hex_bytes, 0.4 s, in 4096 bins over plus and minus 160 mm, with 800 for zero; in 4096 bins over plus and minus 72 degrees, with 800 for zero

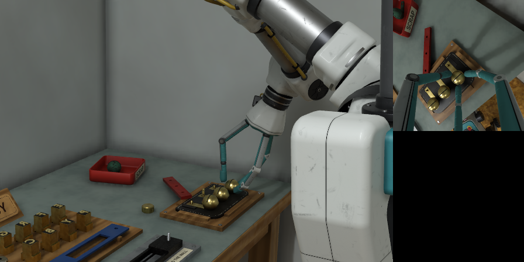R 99 493 1347, -36 92 12, 89 38 -27, 35, tips 0 -25 199, 20 11 199, -20 12 199. Base. Camera 534, 1 27 96, 100 -3 0

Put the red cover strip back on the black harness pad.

8057EF6AF800800800C6B8007ED8018208188047EC80C804800800800
